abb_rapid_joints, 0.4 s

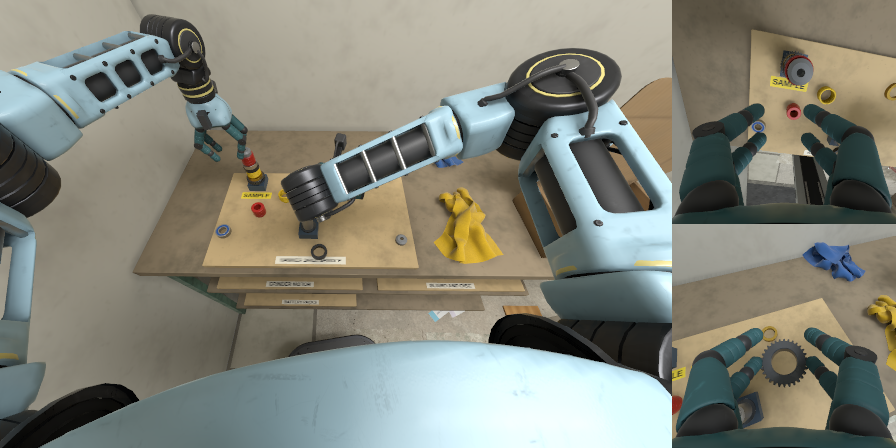R joints 101 17 -110 116 -128 102 38, 487 -85 191, 68 -37 -63, -48 -88 0, 42, tips 19 -29 131, 19 29 131, -19 33 132, -19 -33 132. L joints 101 23 -104 55 -76 88 -60, 608 188 207, 0 0 -100, 0 -100 0, 40, tips 19 28 131, 19 -28 131, -19 -28 131, -19 28 131. Torso joints 680. Base. Camera 123 -10 586, 52 -8 -85, -15 -99 0
T_ROB_R: MoveAbsJ [101.3,17.4,-110.1,115.9,-128.0,101.8,37.6], vmax, fine, tool0;
T_ROB_R: g_MoveTo 42.0;
T_ROB_R: Set_thumb [18.6,-29.3,130.9];
T_ROB_R: Set_index [18.6,28.9,131.0];
T_ROB_R: Set_middle [-18.6,33.4,131.8];
T_ROB_R: Set_ring [-18.6,-33.1,131.9];
T_ROB_L: MoveAbsJ [101.3,23.1,-104.3,55.0,-76.0,88.0,-59.6], vmax, fine, tool0;
T_ROB_L: g_MoveTo 39.8;
T_ROB_L: Set_thumb [18.6,27.8,130.8];
T_ROB_L: Set_index [18.6,-28.1,131.4];
T_ROB_L: Set_middle [-18.6,-28.1,131.4];
T_ROB_L: Set_ring [-18.6,28.2,131.4];
Set_torso [680.3];
Set_base [0.0,0.0,0.0];

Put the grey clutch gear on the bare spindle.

T_ROB_R: MoveAbsJ [101.3,4.5,-106.9,110.8,-127.8,99.2,33.7], vmax, fine, tool0;
T_ROB_R: g_MoveTo 42.4;
T_ROB_R: Set_thumb [18.6,-29.4,130.9];
T_ROB_R: Set_index [18.6,29.2,131.1];
T_ROB_R: Set_middle [-18.6,10.8,125.7];
T_ROB_R: Set_ring [-18.6,-10.7,125.8];
T_ROB_L: MoveAbsJ [101.2,23.1,-104.3,55.1,-76.0,88.0,-59.5], vmax, fine, tool0;
T_ROB_L: Set_thumb [18.6,27.9,130.8];
T_ROB_L: Set_index [18.6,-28.1,131.5];
T_ROB_L: Set_middle [-18.6,-28.1,131.5];
T_ROB_L: Set_ring [-18.6,28.1,131.5];
Set_base [0.0,-0.1,0.0];
